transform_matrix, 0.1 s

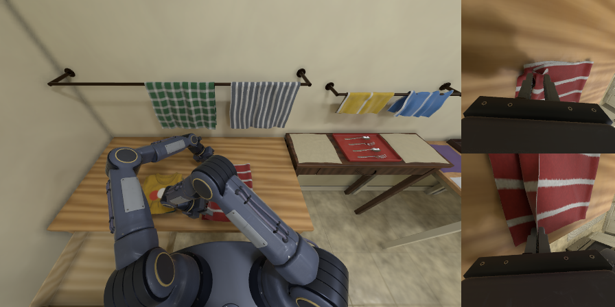R 321 102 848, -1 -59 -81, 0 -81 59, 2. L 616 106 862, 4 -47 -88, 0 -88 47, 21. Base. Head 0 49. Camera 52 2 1596, 66 0 -75, 0 -100 0
right matrix: 1.000 -0.001 -0.005 0.321 -0.004 -0.807 -0.591 0.102 -0.003 0.591 -0.807 0.848; gripper: 0.002
left matrix: 0.999 -0.002 0.045 0.616 0.019 -0.880 -0.474 0.106 0.041 0.475 -0.879 0.862; gripper: 0.021
base: 0.000 0.000 0.000
head: 0.000 0.851

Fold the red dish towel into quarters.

right matrix: 1.000 -0.001 -0.005 0.321 -0.004 -0.806 -0.592 0.102 -0.003 0.592 -0.806 0.848; gripper: 0.000
left matrix: 0.999 -0.002 0.034 0.616 0.013 -0.899 -0.438 0.111 0.031 0.438 -0.899 0.871; gripper: 0.022
head: -0.002 0.851
